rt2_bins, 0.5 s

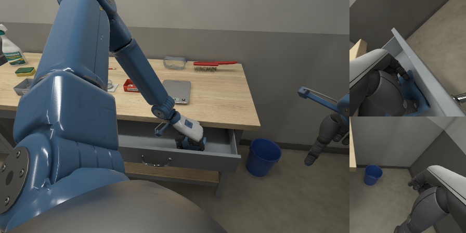R 698 84 1038, 0 0 -100, 100 0 0, 136, tips 21 -16 175, 30 148 177, 6 149 178, -18 150 173, -40 147 146. L 524 482 758, 4 2 -100, -64 77 -1, 38, tips 21 -26 177, 21 -108 178, 9 -62 105, -14 -57 94, -31 -56 84. Camera 109 70 1497, 46 59 -67, 79 -62 0

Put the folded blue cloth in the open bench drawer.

0 128 129 128 128 128 128 0 128 128 128 128 128 128 128 128 128 128 128 128 128 128 128 126 131 135 83 92 132 194 129 123 127 129 133 127 128 127 127 128 128 127 128 128 127
